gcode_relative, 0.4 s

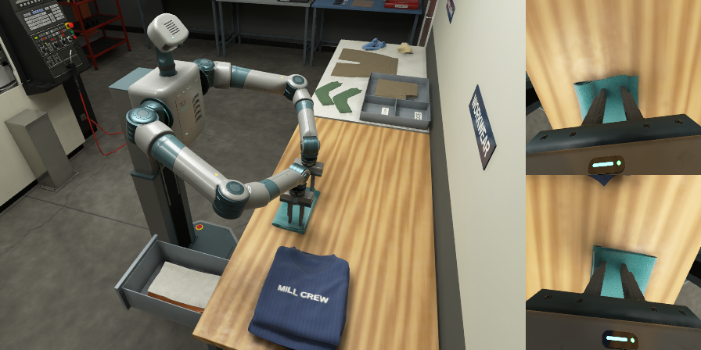R 610 -91 845, 0 0 -100, -100 0 0, 34. L 609 112 844, 0 0 -100, 100 0 0, 34. Base. Camera 832 -1100 1941, -26 73 -63, 95 32 -2

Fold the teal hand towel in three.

T1 G91 G1 X-3.4 Y0.0 Z-1.7
T2 G91 G1 X-4.4 Y0.2 Z-1.8 A0.0 B0.0 C0.0 S34.1
